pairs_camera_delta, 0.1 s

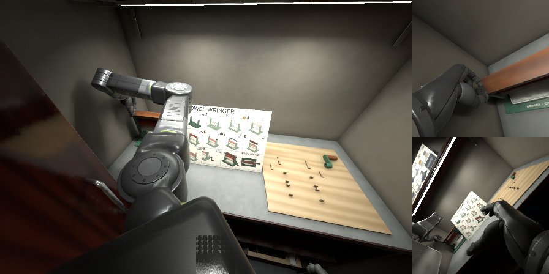R 196 312 261, -68 -53 51, 73 -47 49, 96, tips 15 -12 123, 21 106 124, 4 106 125, -13 107 122, -28 104 102. L -388 -137 731, -9 74 67, 2 67 -74, 11, tips 17 -28 125, 15 -63 125, 7 -45 63, -10 -42 56, -22 -41 51. Base. Head 63 41. Camera 588, 0 -75 -66

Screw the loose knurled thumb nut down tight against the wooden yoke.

R: position x=-1 y=+0 z=+0 | L: position x=-4 y=+1 z=+0 rotation rx=-0.5 ry=+7.6 rz=+6.5 grip=-11 thumb thumb_x=-3 thumb_y=-15 thumb_z=-4 index index_x=+2 index_y=+14 index_z=-4 middle middle_x=+0 middle_y=+0 middle_z=+0 ring ring_x=+0 ring_y=+0 ring_z=+0 little little_x=+0 little_y=+0 little_z=+0 | base forward=+0 left=+0 turn_left=+0.0
